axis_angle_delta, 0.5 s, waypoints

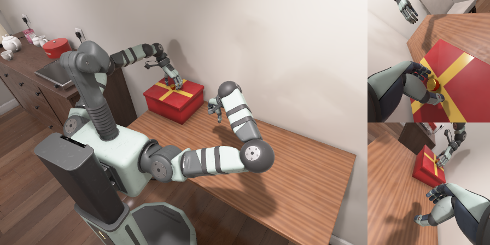R 396 -245 191, -1 1 -100, 61 79 0, 52, tips 13 7 104, 18 72 105, 3 72 105, -11 72 102. L 576 86 149, -4 6 -100, 13 99 6, 58, tips 12 -4 105, 17 -75 106, 3 -74 105, -11 -75 102. Base. Camera -293 -563 863, 60 42 -67, 49 -87 -11

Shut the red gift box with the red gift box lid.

right position: 0.0 0.0 0.0; gripper: 5.2; thumb: 0.0 0.0 0.0; index: 0.0 -0.1 0.0; middle: 0.0 0.0 0.0; ring: 0.0 0.0 0.0
left position: -0.5 0.2 5.5; rotation: -0.61 -0.33 0.72 1.1; gripper: 8.1; thumb: 0.0 1.4 -0.1; index: 0.0 -1.5 -0.1; middle: 0.0 -1.5 0.0; ring: 0.0 -1.5 0.0
base: 0.0 0.0 0.0
